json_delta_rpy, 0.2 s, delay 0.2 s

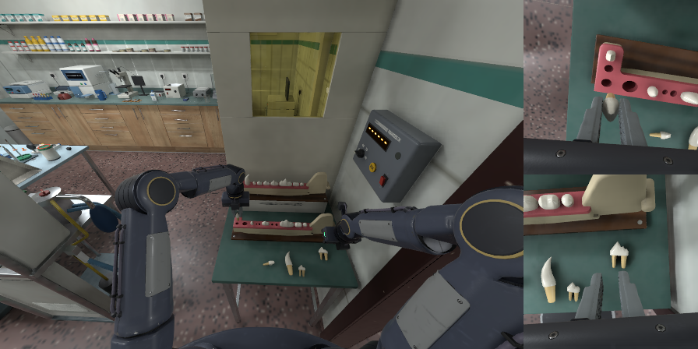R 428 -262 173, 34 0 -94, 0 -100 0, 17. L 564 113 162, -2 2 -100, 4 -100 -2, 18. Base. Camera 59 0 789, 78 1 -62, 1 -100 0

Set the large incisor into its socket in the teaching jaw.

{"left": {"position": {"x": 0.3, "y": 0.3, "z": -2.4}, "rotation": {"roll": -0.3, "pitch": -0.2, "yaw": 0.1}, "grip": 0.13}}
